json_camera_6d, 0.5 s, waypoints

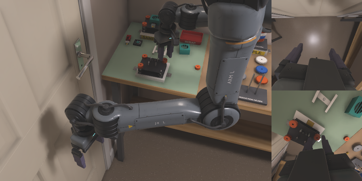R 128 -153 1208, 0 69 73, 89 -32 31, 34. L -145 195 893, 0 69 72, 47 -64 61, 94. Base. Camera 852, 0 -69 -72
{"right": {"position": [0.128, -0.153, 1.208], "rotation": [-0.446, -0.648, 0.617, 0.895, -0.325, 0.307], "gripper": 0.034}, "left": {"position": [-0.145, 0.195, 0.893], "rotation": [-0.881, -0.342, 0.327, 0.474, -0.638, 0.607], "gripper": 0.094}, "base": [0.000, 0.000, 0.000]}

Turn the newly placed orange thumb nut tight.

{"right": {"position": [0.127, -0.153, 1.208], "rotation": [-0.997, 0.053, -0.052, -0.074, -0.724, 0.686], "gripper": 0.034}, "left": {"position": [-0.146, 0.195, 0.893], "rotation": [-0.881, -0.342, 0.327, 0.474, -0.638, 0.607], "gripper": 0.094}, "base": [0.000, 0.000, 0.000]}
